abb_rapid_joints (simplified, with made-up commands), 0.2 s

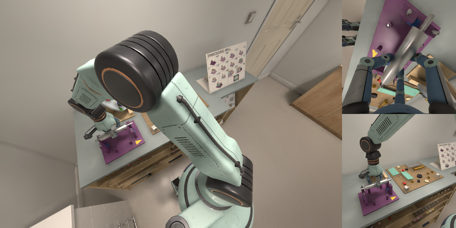R joints -37 33 94 -5 49 35, 424 321 123, 0 -1 -100, 100 8 0, 37, tips 0 -22 146, 22 19 149, -22 18 149. Torso joints 309. Base. Camera 33 176 691, 50 -27 -82, -47 -88 0
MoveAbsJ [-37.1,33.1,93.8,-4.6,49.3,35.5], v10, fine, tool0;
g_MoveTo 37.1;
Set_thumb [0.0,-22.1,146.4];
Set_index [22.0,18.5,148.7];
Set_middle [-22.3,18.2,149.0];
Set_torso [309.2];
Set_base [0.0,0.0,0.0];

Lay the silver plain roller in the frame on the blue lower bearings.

MoveAbsJ [-36.8,34.1,95.1,-4.5,46.5,34.8], v100, fine, tool0;
g_MoveTo 21.6;
Set_thumb [0.0,-6.0,139.1];
Set_index [20.6,10.3,147.4];
Set_middle [-19.9,8.9,147.2];
